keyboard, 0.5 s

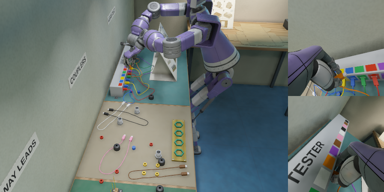R -82 911 1690, -1 100 0, 12 0 99, 11, tips 12 34 124, 22 59 126, 5 60 125, -10 43 56. L -95 808 1391, -3 100 0, 94 2 33, 8, tips 15 -34 124, 23 -57 126, 6 -58 126, -10 -43 56. Base. Camera 966, 0 60 80, 100 1 0

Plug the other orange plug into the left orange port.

R> d12 f3 s1 q1 z9 thumb 0 -6 0 index 0 5 0 middle 0 5 0 ring 0 0 3 L> x8
